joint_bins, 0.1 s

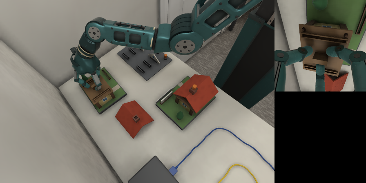R joints 44 28 72 27 -60 157, 514 -312 914, 18 12 -98, -92 38 -13, 32, tips 0 -26 153, 20 11 151, -21 12 152. Torso joints 771. Base. Camera 493 116 1464, -17 -46 -87, -83 55 -13

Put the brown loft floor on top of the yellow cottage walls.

129 127 139 124 120 134 57 128 128 128 128 128 129 128 128 128 128 128 128 128
